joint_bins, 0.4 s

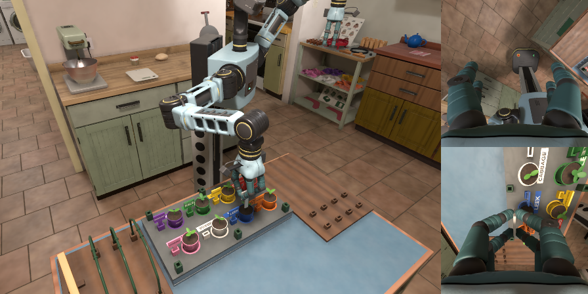R joints 96 110 -82 94 -91 102 20, 288 -615 199, 2 -1 -100, -82 58 -2, 0, tips 19 -7 130, 19 8 130, -19 7 130, -19 -8 130. L joints 158 30 -127 80 -37 106 -52, 415 185 464, 0 0 -100, 0 -100 0, 112, tips 19 66 131, 19 -66 131, -19 -66 131, -19 66 131. Torso joints 687. Base. Camera 422 -1180 753, -30 77 -57, 93 37 1

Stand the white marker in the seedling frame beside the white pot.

128 150 114 102 122 115 80 0 128 128 128 128 128 128 128 128 128 128 128 128 128 128 128 128 128 128 128 255 128 128 128 128 128 128 128 128 128 128 128 128 128 128 128 128
